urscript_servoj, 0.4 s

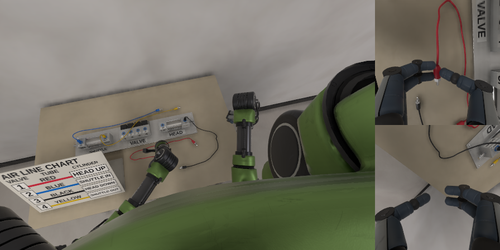R joints 23 -16 121 -29 -106 -73, 346 -361 1032, 26 7 -96, 67 71 23, 25, tips 0 -21 130, 12 21 130, -12 20 130. L joints -50 -16 99 -38 -62 -142, 337 61 920, 7 31 -95, 96 -29 -3, 7, tips 0 12 129, 12 -11 131, -12 -12 131. Torso joints 841. Base. Head -19 67. Camera 87 -20 1822, 38 -13 -92, -32 -95 0
servoj([0.3931, -0.2772, 2.1092, -0.4996, -1.8572, -1.2747]) # right
rq_move(205) # right
set_thumb([0.000, -0.021, 0.130]) # right
set_index([0.012, 0.021, 0.130]) # right
set_middle([-0.012, 0.020, 0.130]) # right
servoj([-0.8759, -0.2738, 1.7285, -0.6642, -1.0795, -2.4728]) # left
rq_move(242) # left
set_thumb([0.000, 0.012, 0.129]) # left
set_index([0.012, -0.011, 0.131]) # left
set_middle([-0.012, -0.012, 0.131]) # left
set_torso([0.841])
set_base([0.000, 0.000, 0.0000])
set_head([-0.3288, 1.1622])

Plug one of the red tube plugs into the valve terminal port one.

rq_move(204) # right
set_thumb([0.000, -0.022, 0.130]) # right
set_middle([-0.012, 0.021, 0.131]) # right
servoj([-0.8043, -0.2537, 1.7100, -0.9195, -1.0208, -2.6434]) # left
rq_move(255) # left
set_thumb([0.000, 0.006, 0.125]) # left
set_index([0.012, -0.005, 0.128]) # left
set_middle([-0.012, -0.006, 0.127]) # left
set_base([0.000, 0.000, -0.0001])
